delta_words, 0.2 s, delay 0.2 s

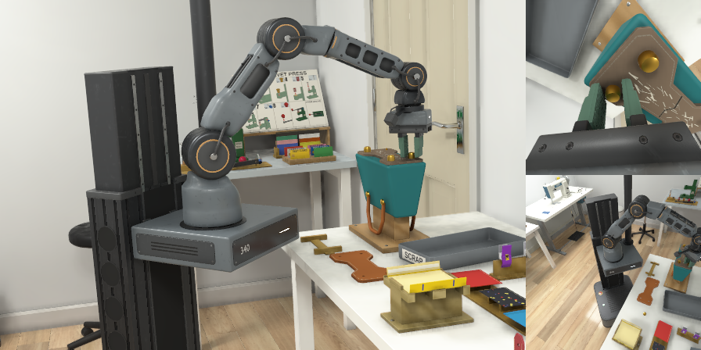R 354 302 1859, 1 100 0, -89 1 45, 25. Base. Camera 543, -1 18 98, 100 6 0

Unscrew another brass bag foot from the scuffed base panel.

R right 0 tipaway 1 cw 56 B500500500
